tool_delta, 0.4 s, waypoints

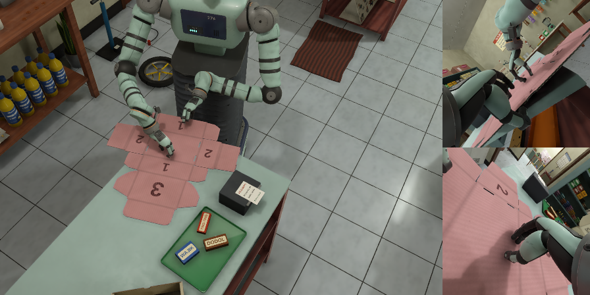R -203 1364 986, 0 100 0, 75 0 -66, 26, tips 12 21 104, 18 60 105, 4 59 105. L -127 1352 1125, -21 82 -53, 29 57 77, 29, tips 13 -10 91, 13 -68 92, 5 -37 63. Base. Camera 2180, 1 80 59, 100 -2 0

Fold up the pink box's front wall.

R501499506500500501503t504496501i500501500m500501500 L499480485500500500498t500498499i500500500m500500499 B500500500
